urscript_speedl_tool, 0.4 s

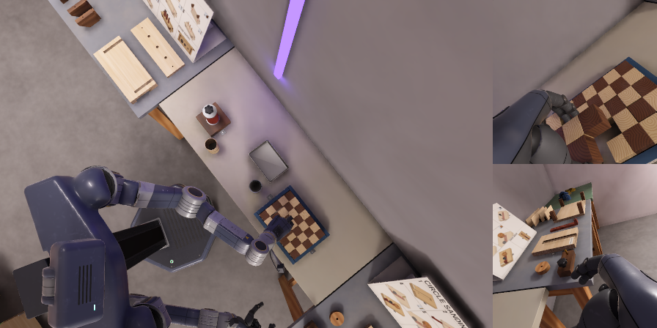R 75 1314 -463, 74 57 36, 44 0 -90, 74, tips 15 2 124, 24 91 126, 6 91 125, -10 41 66, -21 40 59. L 135 1339 -132, 0 100 1, -78 1 -62, 62, tips 15 -7 124, 23 -83 125, 6 -84 126, -10 -43 55, -22 -42 51. Base. Camera 1457, 0 100 9, 100 0 0

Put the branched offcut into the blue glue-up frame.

speedl(in_tool([0.004, -0.001, 0.013, 0.00, -0.02, 0.00]), a=5) # right
rq_move(59) # right
set_thumb([0.000, 0.000, 0.000]) # right
set_index([0.000, 0.000, 0.000]) # right
set_middle([0.000, 0.000, 0.000]) # right
set_ring([0.000, 0.000, 0.000]) # right
set_little([0.000, 0.000, 0.000]) # right
speedl(in_tool([0.001, -0.014, 0.008, -0.02, 0.00, 0.00]), a=5) # left
rq_move(129) # left
set_thumb([0.004, -0.002, 0.000]) # left
set_index([0.000, 0.000, 0.000]) # left
set_middle([0.000, 0.000, 0.000]) # left
set_ring([0.000, 0.000, 0.000]) # left
set_little([0.000, 0.000, 0.000]) # left
set_base([-0.012, -0.005, -0.001])
